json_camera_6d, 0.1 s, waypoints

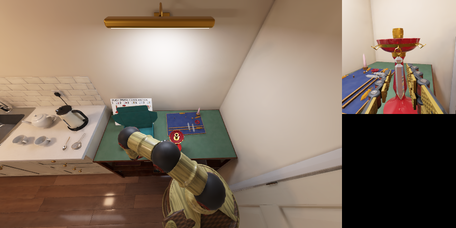R -34 254 978, 93 -28 22, 36 73 -59, 33. Base. Camera 1079, 1 -63 -78
{"arm": {"position": [-0.034, 0.254, 0.978], "rotation": [-0.001, -0.628, -0.779, 0.357, 0.727, -0.587], "gripper": 0.033}, "base": [0.000, 0.000, 0.000]}

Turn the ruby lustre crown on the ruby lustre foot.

{"arm": {"position": [-0.038, 0.255, 0.976], "rotation": [-0.001, -0.627, -0.779, 0.357, 0.727, -0.587], "gripper": 0.033}, "base": [0.000, 0.000, 0.000]}
